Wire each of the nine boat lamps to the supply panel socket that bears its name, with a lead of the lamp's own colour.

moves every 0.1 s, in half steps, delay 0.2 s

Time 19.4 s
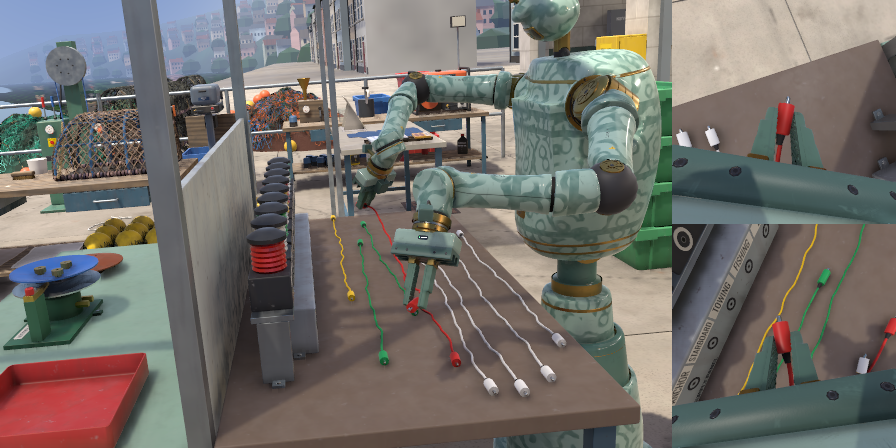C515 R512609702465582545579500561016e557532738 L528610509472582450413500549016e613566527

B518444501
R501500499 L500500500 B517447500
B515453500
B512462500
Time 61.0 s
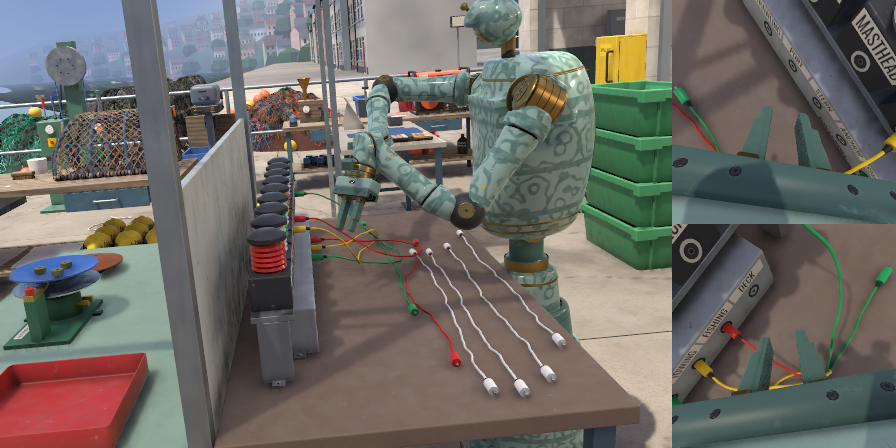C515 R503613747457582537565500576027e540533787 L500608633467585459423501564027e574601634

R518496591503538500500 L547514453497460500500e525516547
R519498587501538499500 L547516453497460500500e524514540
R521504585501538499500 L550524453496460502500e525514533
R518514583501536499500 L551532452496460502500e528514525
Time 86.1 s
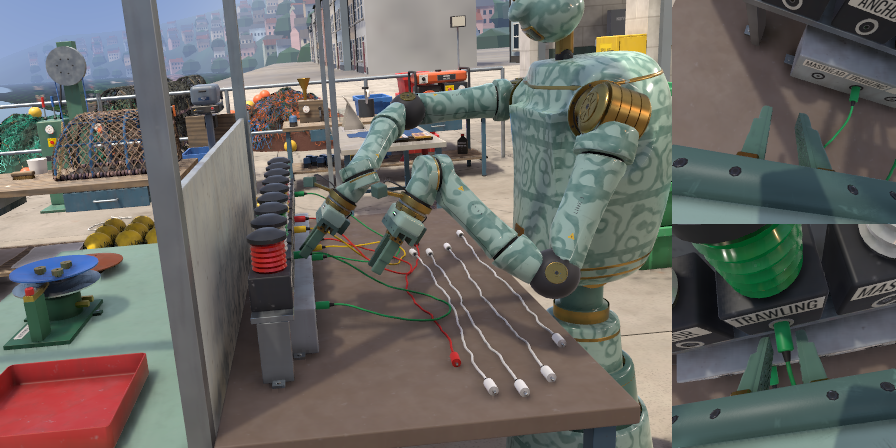C515 R473612605435576497495500600027e543540663 L512608555443582493488500599027e594607531

R549460517499518499500 L533508441500464500500
R554468529499524499500 L532508443500464500500
R556486542500530497500 L532508443499464499500e523510507
R555504552500534497500e501486517 L531508444499464499500
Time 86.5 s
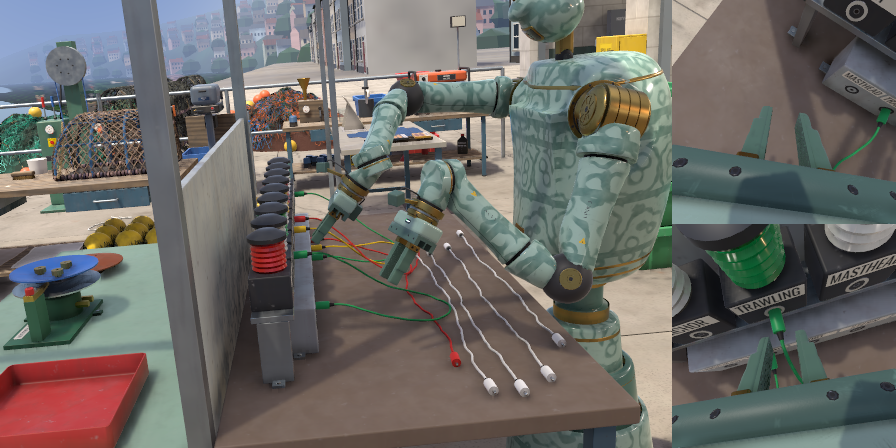C515 R482603608436577502505501600027e543532666 L519610542447582479461499592027e600610532

R554516559500538497500 L532508443499464499500
R555522562500540497500 L532508443500464500500
R555522562500538497500 L532508443500464500500
R555524562500538497500 L534510444499464499500
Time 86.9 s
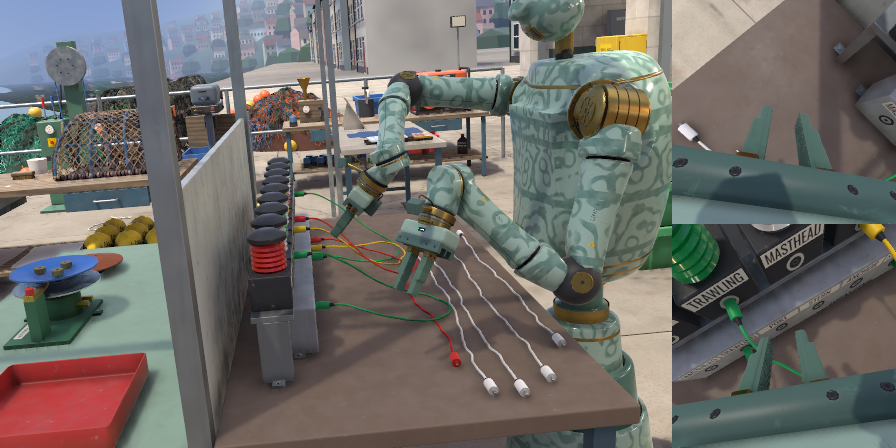C515 R494605619440578518530502595027e544528670 L526612530455582465438500579027e605612534

R553524563498538496500 L535510443499464499500
R555524562498538496500 L536512441500466500500e515506498
R556526563500538497500 L537520437500466500500e522504485
R557526562500536497500 L540526431499466499500e527502481
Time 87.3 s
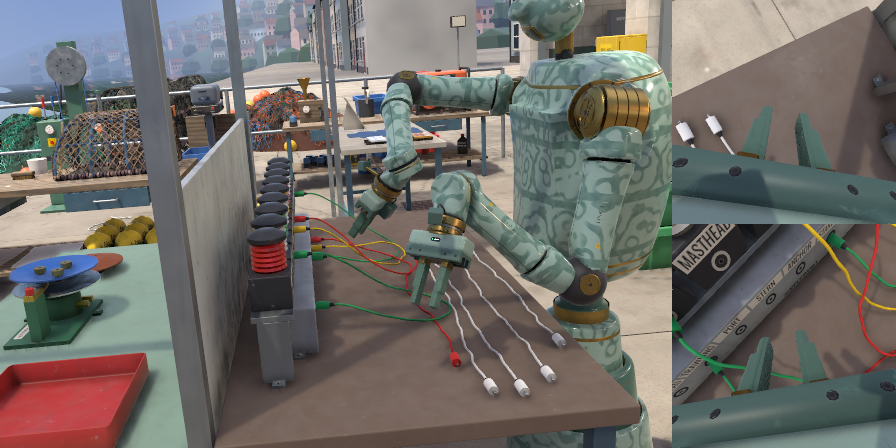C515 R504609630447579530552503585027e544528674 L532614519464582455421500562027e608614537

R559530563500534497500 L541532430499466499500e533500478
R562534566500534497500 L545536428500466500500e535500472
R562538566500532497500 L545540428500466500500
R562540566500530497500 L545540425500468500500
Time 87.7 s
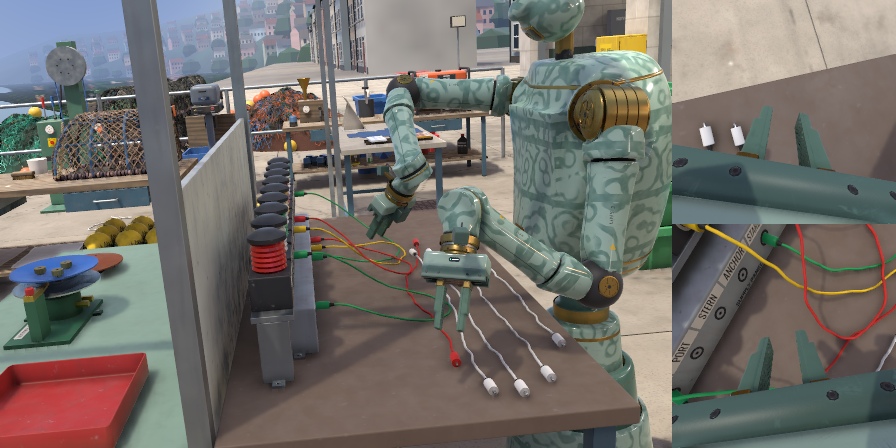C515 R518616646459580544575502566027e544530680 L542620502479582447407500537027e614614533

R563542567500528497500 L545540425500468500500
R563542567499528499500 L545538428500468500500e527492473
R563542567499528499500 L540536437499470499500e521492473
R560540564499526499500 L534530444500476500500
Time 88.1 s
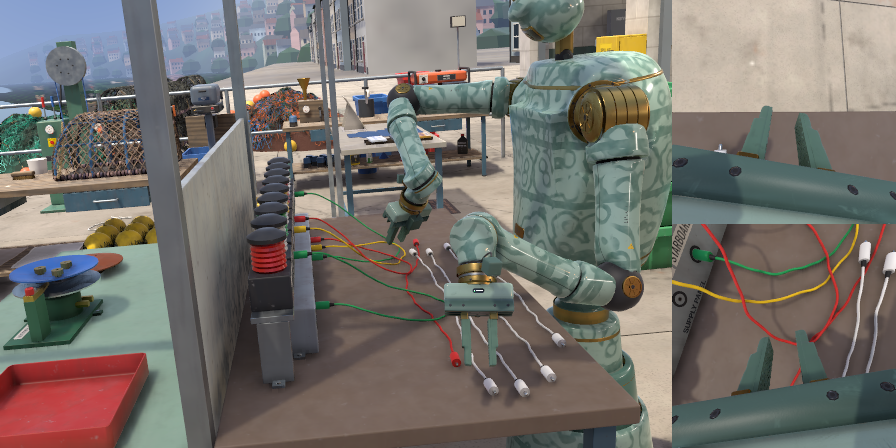C515 R532625660471581551588501548027e544536688 L552629486493582444401500513027e621614528

R556536558500524497500 L523520462500484500500
R548532548500520497500 L516512476499488501500
R533522535499516499500 L509506490
R521514521499510499500
